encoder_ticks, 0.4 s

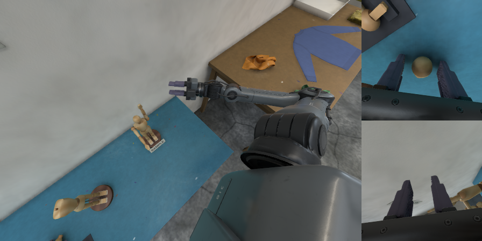R joints -50 55 25 126 1 14 -14, 446 -352 321, 88 47 -2, -20 33 -92, 34. L joints 56 49 -78 32 -59 22 13, 525 532 19, 20 -33 -92, 85 52 0, 58. Torso joints 358. Base. Camera 193 -50 809, 22 -34 -91, -83 -55 0
1476,2679,2328,3487,2058,2202,1889,34,2687,2608,1166,2412,1371,2302,2195,58,358,0,0,2048

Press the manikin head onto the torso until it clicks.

1476,2679,2328,3487,2058,2203,1889,34,2691,2601,1157,2400,1371,2309,2188,18,358,0,0,2048
